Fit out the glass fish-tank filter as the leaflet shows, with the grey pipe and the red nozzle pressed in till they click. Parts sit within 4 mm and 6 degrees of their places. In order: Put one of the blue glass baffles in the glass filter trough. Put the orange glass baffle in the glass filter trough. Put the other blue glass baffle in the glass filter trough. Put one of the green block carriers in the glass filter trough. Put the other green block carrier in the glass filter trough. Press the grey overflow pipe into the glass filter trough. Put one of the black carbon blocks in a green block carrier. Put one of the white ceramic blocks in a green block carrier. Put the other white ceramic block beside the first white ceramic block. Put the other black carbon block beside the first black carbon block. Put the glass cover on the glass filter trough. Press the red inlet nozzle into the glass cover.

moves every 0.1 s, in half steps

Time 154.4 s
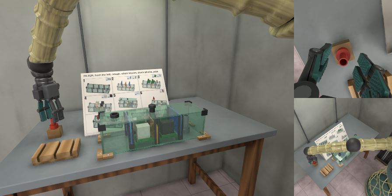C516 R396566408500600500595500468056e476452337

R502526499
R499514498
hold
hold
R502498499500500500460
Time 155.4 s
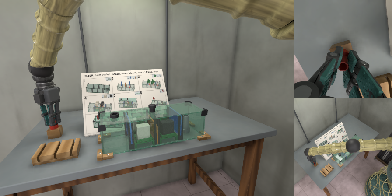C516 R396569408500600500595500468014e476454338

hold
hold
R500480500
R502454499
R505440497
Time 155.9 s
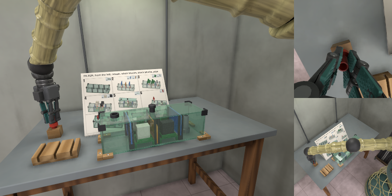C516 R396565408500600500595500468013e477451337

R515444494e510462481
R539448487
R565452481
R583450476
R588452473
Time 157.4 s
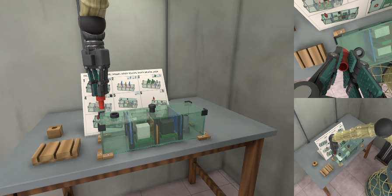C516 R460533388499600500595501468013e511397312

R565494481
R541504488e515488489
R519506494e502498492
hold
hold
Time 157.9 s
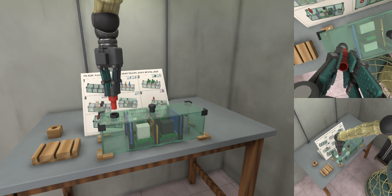C516 R470533385500600500595500468013e516393310

hold
R499516498
R496532498
R496532498
R499526498
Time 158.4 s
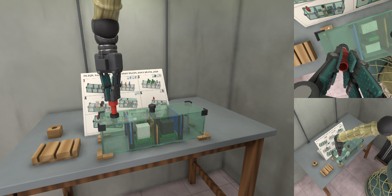C516 R470538385500600500595500468013e514395312

R502532499
R501540497
R499534498
R500524500
R500518500
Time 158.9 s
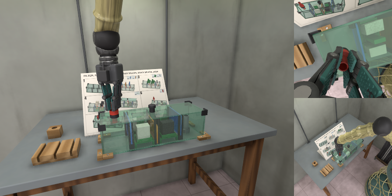C516 R470546385500600500595500468013e510398316

R499520498
hold
R501520497
hold
hold
R499506498
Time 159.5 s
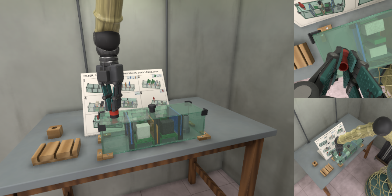C516 R470547385500600500595500468013e510398317

R499494498
R501492497
hold
hold
hold
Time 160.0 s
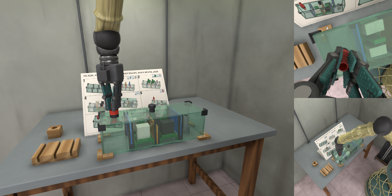C516 R470546385500600500595500468013e511398316

R499498498
R499502498
hold
hold
R502498499500502500519
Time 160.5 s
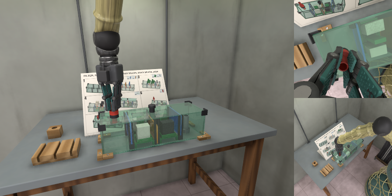C516 R470547385500600500595500468014e510398316

hold
R500498500500500500500
R500500500
hold
hold
hold
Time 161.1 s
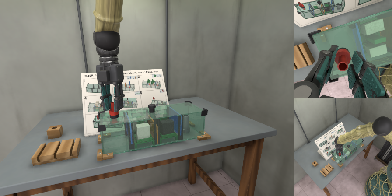C516 R470546385500600500595500468032e510398316

R499478498500500500540
R499458498500500500540
R501448497500500500540
R504448495500500500540
R505442488500500500540
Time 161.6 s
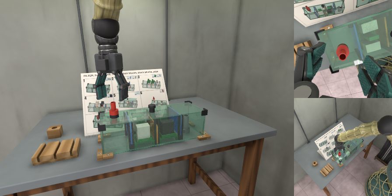C516 R470536384500600500595500468087e515394311

R504434479e547464473
R506430474e551464473
R508432474e543472462
R505448481e531480466
R502466487e526482490
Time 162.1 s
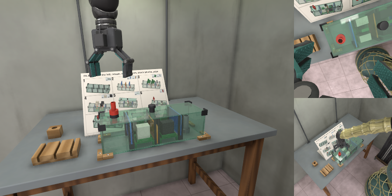C516 R472518378499600500595501468112e527385302

R501484495e518488503
Re506496503
hold
hold
hold
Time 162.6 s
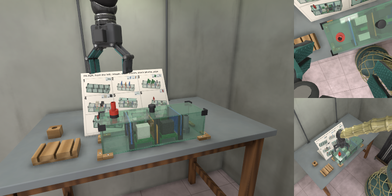C516 R472516377500600500595500468112e529384302

hold
hold
hold
hold
hold
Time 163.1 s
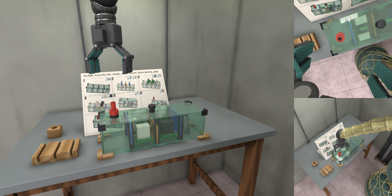C516 R472516377500600500595500468112e529384302

hold
hold
hold
hold
hold
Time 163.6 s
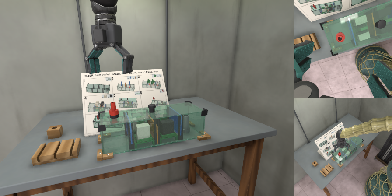C516 R472517377500600500595500468112e529384302

done
